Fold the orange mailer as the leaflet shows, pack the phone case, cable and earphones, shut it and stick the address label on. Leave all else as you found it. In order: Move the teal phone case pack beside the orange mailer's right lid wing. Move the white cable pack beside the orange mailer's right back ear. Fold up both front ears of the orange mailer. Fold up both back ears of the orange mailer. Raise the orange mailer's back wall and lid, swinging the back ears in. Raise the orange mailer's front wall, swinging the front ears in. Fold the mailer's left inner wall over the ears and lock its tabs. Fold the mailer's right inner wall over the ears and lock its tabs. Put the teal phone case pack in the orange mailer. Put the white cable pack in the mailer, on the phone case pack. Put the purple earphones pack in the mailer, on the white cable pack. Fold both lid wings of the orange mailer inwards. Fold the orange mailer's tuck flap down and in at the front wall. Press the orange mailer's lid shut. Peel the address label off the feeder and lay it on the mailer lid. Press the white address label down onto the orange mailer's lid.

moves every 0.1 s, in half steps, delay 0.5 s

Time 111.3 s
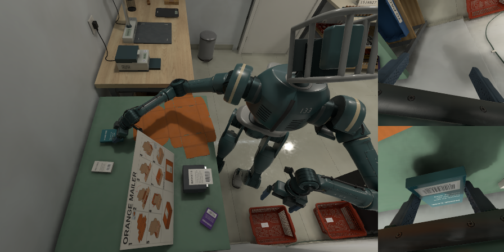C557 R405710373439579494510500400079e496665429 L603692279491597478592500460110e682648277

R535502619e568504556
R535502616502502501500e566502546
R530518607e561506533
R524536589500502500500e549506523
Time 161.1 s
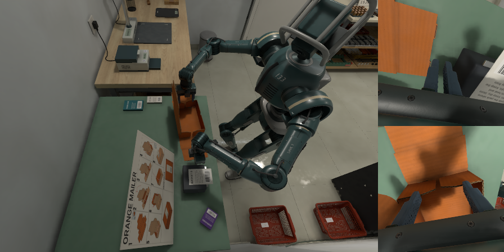C557 R504705431503600500598497519076e544648494 L520711335500600500518500402010e582649294

L500542500
L497520510
L494508519
L495496522506500500500
L494480519513502500500e504488493
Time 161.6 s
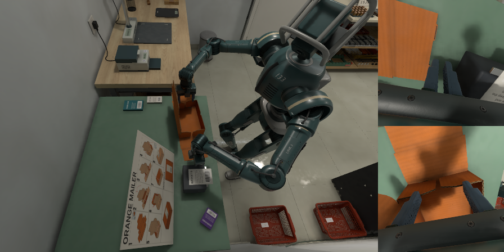C557 R504705431503600500598497519076e544648494 L520720335500600500519500402010e582652295

L497462513523500504500
L495454522532500506500
L493454530542500507500
L491460542548502509500
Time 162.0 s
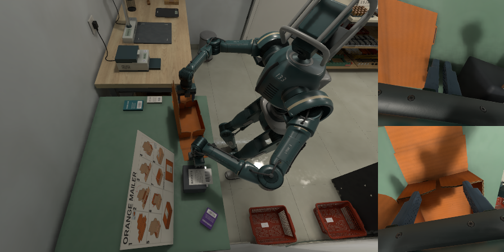C557 R504705431503600500598497519076e544648494 L520722336500600500519500402010e581653296

L488480551545500509500
L488506558536500507500
L488530558523500504500
L487532549510498506514
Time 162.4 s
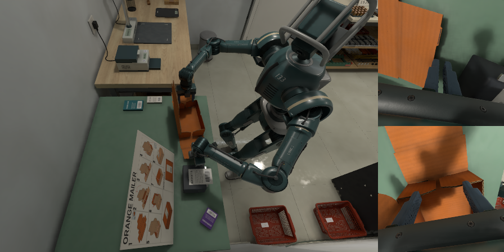C557 R504705431502600500598498519076e544648494 L519714338497599516520517403009e586651292

L486504538499488523500
L482474540495480540531
L478452544496474551500
R507524501501498496500 L477450546497472553528
